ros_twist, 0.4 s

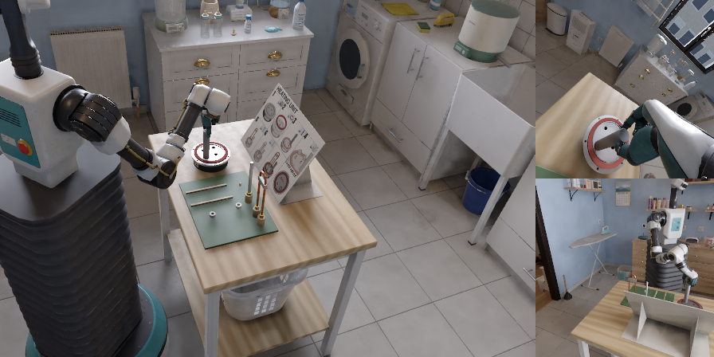R 530 -196 172, 0 0 -100, 72 70 0, 10, tips 13 29 125, 16 64 126, 7 45 70, -10 41 62, -22 41 56. Base. Camera -731 -965 1233, 70 28 -65, 44 -89 9

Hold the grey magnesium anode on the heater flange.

twist: {linear: {x: 0.000, y: 0.000, z: 0.000}, angular: {x: 0.00, y: 0.00, z: 0.00}}
gripper: {position: 0.016}
thumb: {thumb_x: -0.020, thumb_y: -0.022, thumb_z: 0.004}
index: {index_x: 0.013, index_y: 0.023, index_z: 0.003}
middle: {middle_x: 0.000, middle_y: 0.000, middle_z: 0.000}
ring: {ring_x: 0.000, ring_y: 0.000, ring_z: 0.000}
little: {little_x: 0.000, little_y: 0.000, little_z: 0.000}
cmd_vel: {linear: {x: 0.000, y: 0.000}, angular: {z: 0.000}}
